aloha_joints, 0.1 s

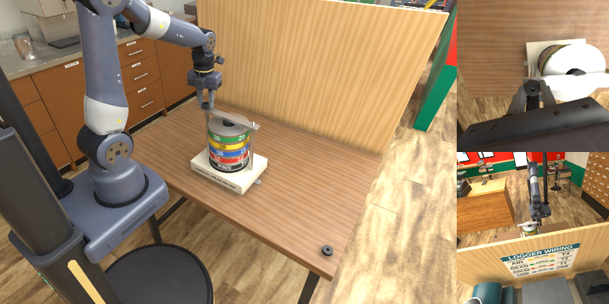R joints 6 20 96 0 65 161, 442 -39 269, 0 0 -100, 23 -97 0, 30. Torso joints 556. Base. Camera -225 -607 758, 63 45 -63, 57 -82 -1
[0.103, 0.343, 1.673, 0.003, 1.128, 2.807, 0.27, 0.556, 0.000, 0.000, 0.000]

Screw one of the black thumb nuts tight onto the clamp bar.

[0.101, 0.343, 1.674, 0.003, 1.127, 2.901, 0.41, 0.556, 0.000, 0.000, 0.000]
